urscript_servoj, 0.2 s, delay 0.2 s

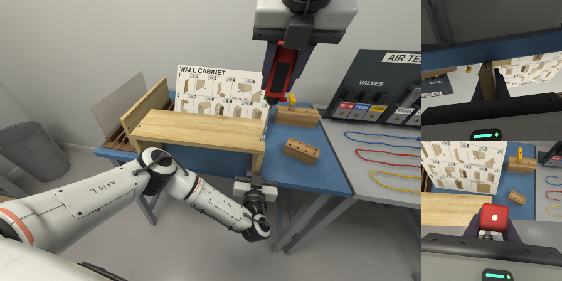R joints 115 8 -82 75 -92 97 -117, 546 5 342, 42 2 -91, 6 -100 1, 42. L joints 63 0 -118 76 -19 -97 -59, 599 13 40, 99 16 0, -16 99 0, 16. Torso joints 396. Base. Camera 150 27 503, 70 24 -68, 33 -94 0
servoj([2.0033, 0.1385, -1.4303, 1.3039, -1.5999, 1.6912, -2.0403]) # right
rq_move(172) # right
servoj([1.0953, 0.0025, -2.0534, 1.3230, -0.3332, -1.6948, -1.0249]) # left
rq_move(224) # left
set_torso([0.396])
set_base([0.000, 0.000, 0.0000])

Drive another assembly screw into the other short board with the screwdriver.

servoj([1.9957, 0.1461, -1.4334, 1.3234, -1.6044, 1.6851, -2.0294]) # right
rq_move(192) # right
servoj([1.0983, 0.0033, -2.0521, 1.3290, -0.3301, -1.6974, -1.0353]) # left
rq_move(255) # left
set_base([0.000, 0.000, -0.0001])
